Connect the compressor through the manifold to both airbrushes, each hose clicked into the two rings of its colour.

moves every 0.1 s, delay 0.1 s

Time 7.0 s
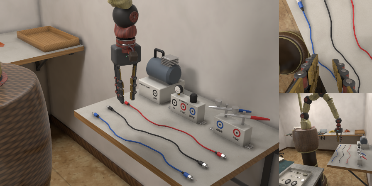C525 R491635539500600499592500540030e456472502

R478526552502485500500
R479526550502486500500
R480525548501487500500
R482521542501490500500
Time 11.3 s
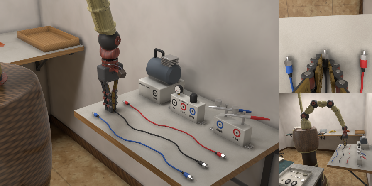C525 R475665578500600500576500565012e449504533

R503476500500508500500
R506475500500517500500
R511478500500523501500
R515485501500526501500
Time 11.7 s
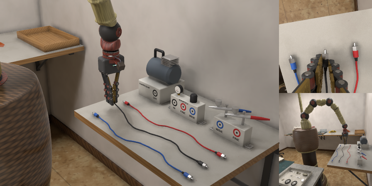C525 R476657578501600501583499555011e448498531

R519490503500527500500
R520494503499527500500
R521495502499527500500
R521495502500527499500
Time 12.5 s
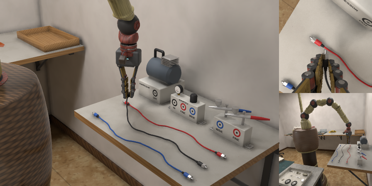C525 R492651580500600500598500481011e456498528

R520498504500527499500
R520500506501527499500
R519504506501526499500
R519507507500523500500
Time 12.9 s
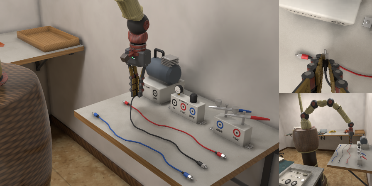C525 R502652583500600500580500440011e460502528

R516508508500514500500
R511508507
R505504504501501499500
R501500501
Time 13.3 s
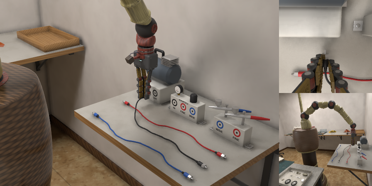C525 R508655586499600500569500427011e464509529

hold
hold
hold
hold
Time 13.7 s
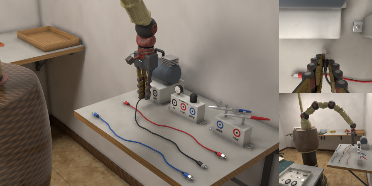C525 R509656586500600501568500427011e464510529

R498498500
R498498500
R498498500
hold
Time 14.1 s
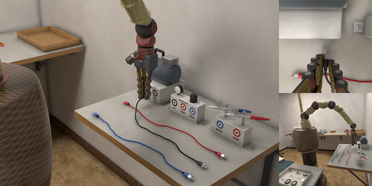C525 R509656587500600501568500427011e464510529

hold
hold
R505498505
R510499510
R511499510
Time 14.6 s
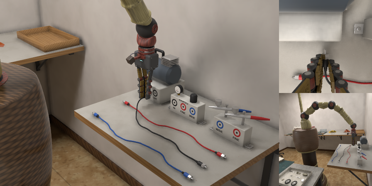C525 R510656588500600501568500427011e464511529

R508499507500501500500
R507496506
R508495507
R511494509
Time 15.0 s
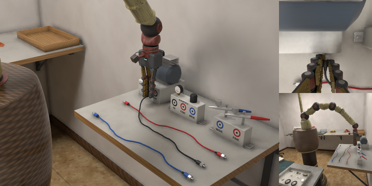C525 R513656591499600499568500427011e465515531

R514492512
R518491515
R521489518
R520489518
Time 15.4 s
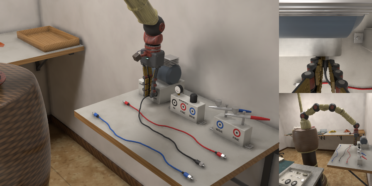C525 R515656592497600497568500426011e467519532

R517489514
R512492510
R506494506
R502496502
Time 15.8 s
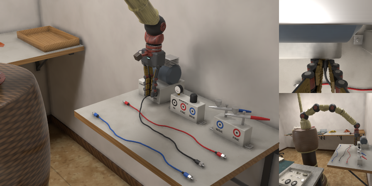C525 R515656592497600497568500427011e467521532

R498498499
R498498498
hold
hold
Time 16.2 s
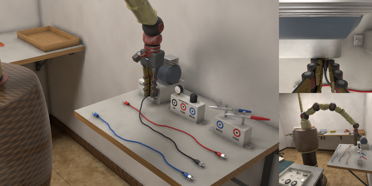C525 R515656592499600500568500426011e466516531

R499498499500499499519
hold
R498498499
R498498499501500500500
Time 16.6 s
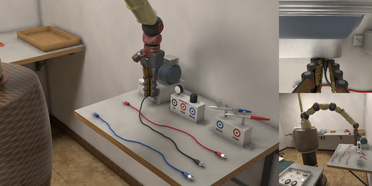C525 R515656592500600499568500427012e466516531

hold
hold
hold
hold
R498492498
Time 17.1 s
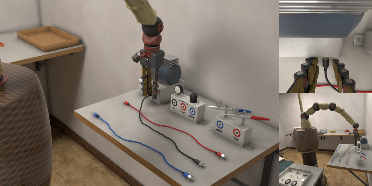C525 R515656592500600500568500427030e466516531

R496480496
R497472488500502500500
R501473474500506500500
R508483460500513500500
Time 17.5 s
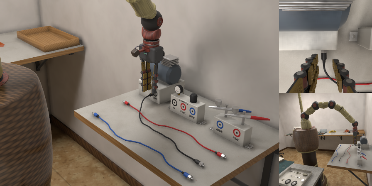C525 R514648589500600500567500426030e465509529

R514494450499521500500
R517501446499527500500
R518504446499529500500
R517503447500529500500
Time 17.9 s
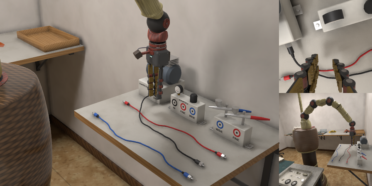C525 R519646571500600500545500411030e469500519

R516502446500529500500
R516502446499529500500
R516502446499529500500
R516503447499529500500
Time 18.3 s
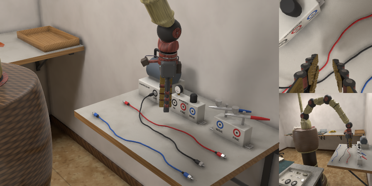C525 R529649546500600501498501400030e476496508

R517503447499529500500
R517502447499529500500
R516502446499529500500
R516502446499528499500
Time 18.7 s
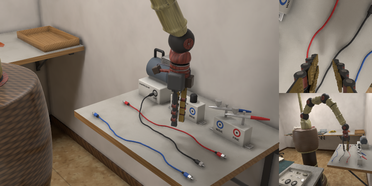C525 R535650526499600501461500408030e483495496

R517503447499528499500
R516502450499526499500
R514502455499520500500
R511501464500513500500
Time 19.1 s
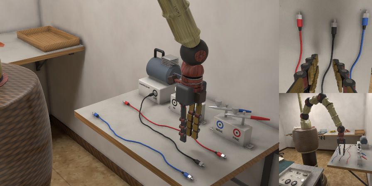C525 R544652502500600500425500434030e489496483

R508500474500506499500
R505499484499502499500
R501498493
hold
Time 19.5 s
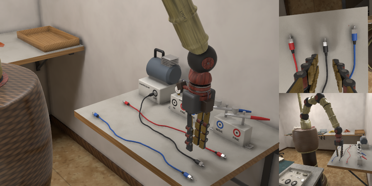C525 R547653492500600500420500440030e492496475

hold
hold
R501505496500499500500
R503513493500498500500
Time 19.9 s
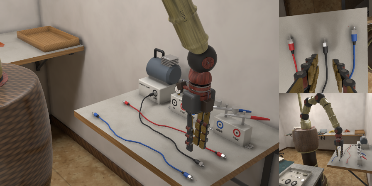C525 R548653492500600500420500440030e492496475

R503519492500497500500
R503519493500497500500
R501517496
R500513498
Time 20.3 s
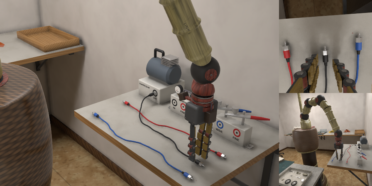C525 R550662489499600500422499437030e495503474

R499509499
R499506499
R498503499
hold
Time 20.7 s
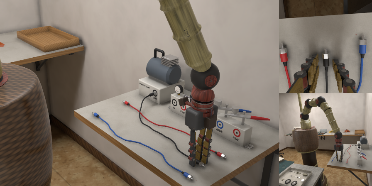C525 R550665489500600500422500437030e496507474

R498503499500500500500
hold
hold
R497501499500500500490
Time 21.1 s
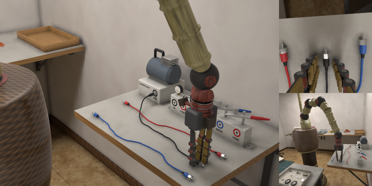C525 R550665489500600500422500437030e496507474

R497500499500500500490
R497500499500500501490
hold
hold
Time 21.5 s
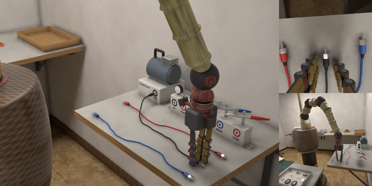C525 R550665489500600500422500437030e496507474

R497500499500500500472
hold
hold
hold
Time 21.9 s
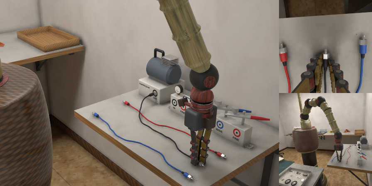C525 R550665489501600500422501437013e496507474

R499497499
R499491499
R499482501500499500500
R497472507500495500500
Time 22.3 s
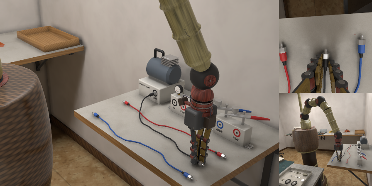C525 R549665489500600500422500437011e496506474

R493469516500489500500
R488477528500482500500
R485488538500475500500
R484495542500472501500
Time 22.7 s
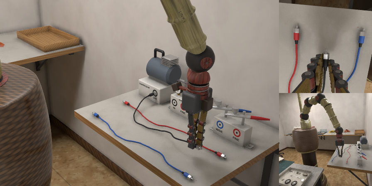C525 R547654495500600500433501426011e491497478

R484496542500472501500
R484496542501472500500
R483495541501472500500
R483495541501472500500
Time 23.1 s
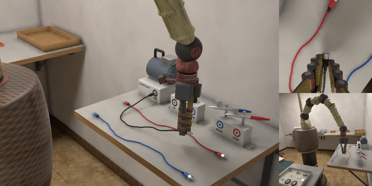C525 R540653516500600500473500404011e487497489

R483495542501471500500
R483496542501471500500
R483496542501472500500
R484496542500472500500
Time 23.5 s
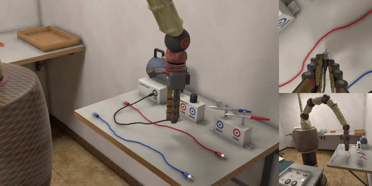C525 R533652531500600500510500400011e481497499

R484495542500472500500
R484496542501472500500
R486498541501473500500
R492503538501479501500
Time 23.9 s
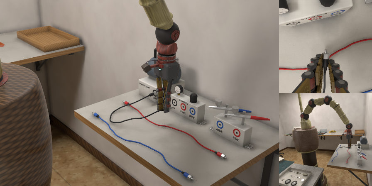C525 R526651552501600500553499415011e476498509

R499508533501485501500
R505511523501492500500
R507510513
R505505505
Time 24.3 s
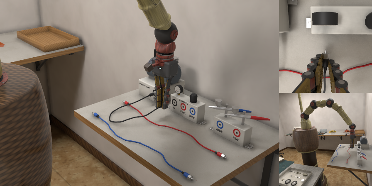C525 R526655564500600499569500427011e475506517

hold
hold
hold
hold
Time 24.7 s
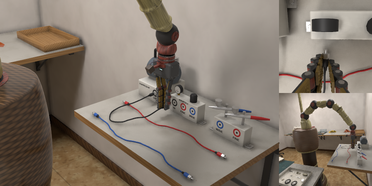C525 R527656565500600500568500427011e475508517

hold
R505498505500499500500
R510497509500498500500
R510497509
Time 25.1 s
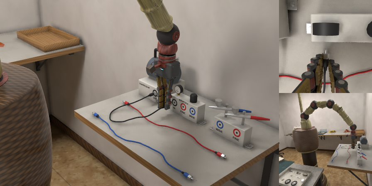C525 R528656566500600500569500427011e476509517

R508498507
R507497506
R508495507
R511493509
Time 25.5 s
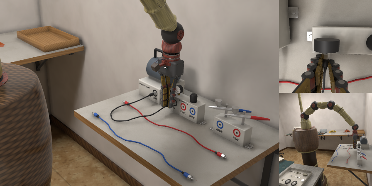C525 R532656569499600499570500428011e477513519

R514492512
R518490515
R521488518
R519488516
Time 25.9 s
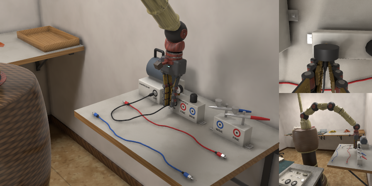C525 R533656570496600497570500428011e478517520

R517489514
R512491510
R506494506
R502496502
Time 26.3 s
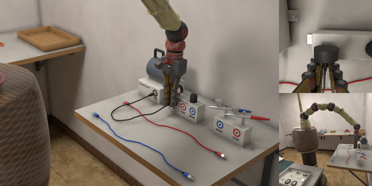C525 R534656571496600496570500429011e478518520

R498498499
R498498498
hold
hold
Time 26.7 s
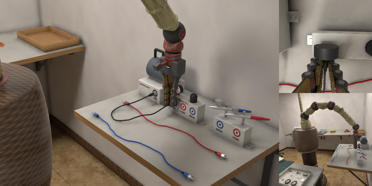C525 R534656570499600500570500428011e477514519

R498498499500500499519
hold
hold
hold
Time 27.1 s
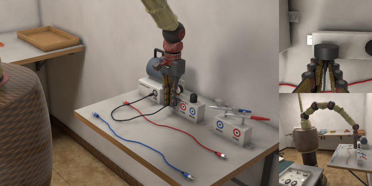C525 R533656570500600500570500429012e477514519

hold
hold
hold
hold
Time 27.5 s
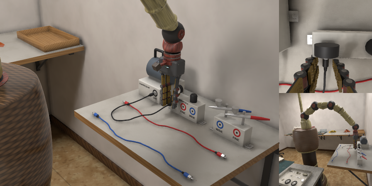C525 R533656570500600500570500429030e477513519

R498491498
R496479496
R496472487501503500500
R496474472500508500500
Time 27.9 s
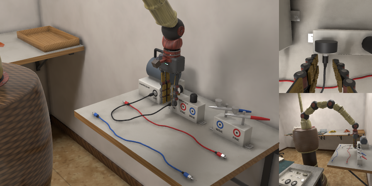C525 R533651569500600500570500428030e476510518

R498483458500515501500
R501494452500523501500
R503501449499528500500
R502504449499529500500
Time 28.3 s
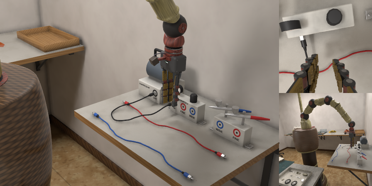C525 R533646555500600501554501416030e477499510

R502503450499530500500
R502502450499530500500
R502501450499529500500
R502502450500529500500
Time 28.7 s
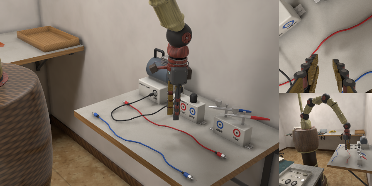C525 R535648533500600500513500401030e481495499

R502503449500530500500
R502503449499530500500
R503502450499529500500
R502502450499529500500
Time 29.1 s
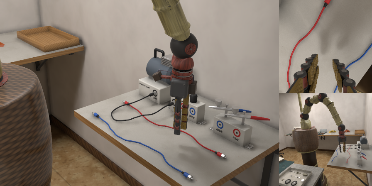C525 R537650509500600501464501407030e485492487

R502502450499530500500
R502502450499530500500
R502503452499527500500
R502502455499522499500
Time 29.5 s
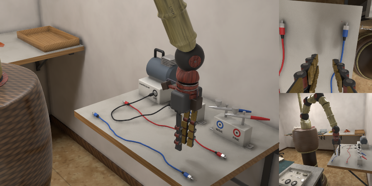C525 R538652488499600501428500430030e488491475

R501502461499516499500
R500501470499509500500
R500500482
R500498492
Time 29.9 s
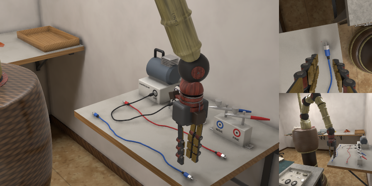C525 R539653474500600500416500446030e490492465

hold
R499498500
hold
R498504499500497500500
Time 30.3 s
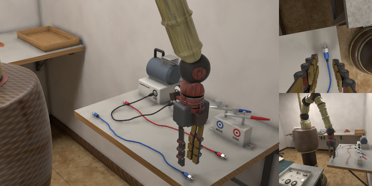C525 R540653472500600500416500446030e490492464

R497514499500492500500
R496522499500491500500
R497523499501493499500
R498519499501496499500
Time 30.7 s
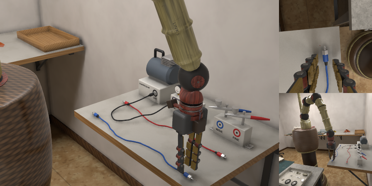C525 R539659472499600500421499439030e492496464

R498514499
R499507499
hold
R499501499
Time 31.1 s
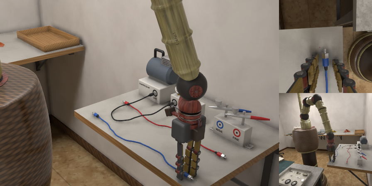C525 R539665472500600500423500436030e494501464

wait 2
R499501499500500500490
R499500499500500500490
R499500499500500500490
hold
R498500499500500500472
